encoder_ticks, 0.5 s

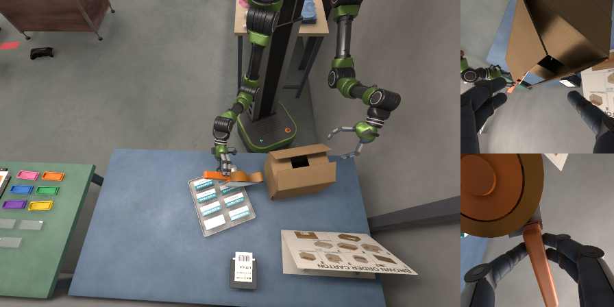R joints 48 9 106 12 -61 -48, 574 -622 1010, 97 -24 0, 11 45 89, 16, tips 0 -18 145, 12 14 146, -12 17 146. L joints -20 43 85 18 -80 -123, 682 -144 1110, -6 -79 -61, 96 12 -26, 81, tips 0 50 145, 12 -49 147, -12 -48 146. Torso joints 588. Base. Camera 882 -696 1910, -40 14 -91, 39 92 -3
2596,2150,3253,2189,1356,1499,16,0,-18,145,12,14,146,-12,17,146,1823,2543,3013,2251,1137,651,81,0,50,145,12,-49,147,-12,-48,146,588,0,0,2048

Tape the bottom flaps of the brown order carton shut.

2586,2153,3238,2182,1385,1515,1,0,4,135,12,0,141,-12,-2,138,1763,2573,2931,2198,1227,548,81,0,50,145,12,-49,146,-12,-49,146,589,0,0,2048
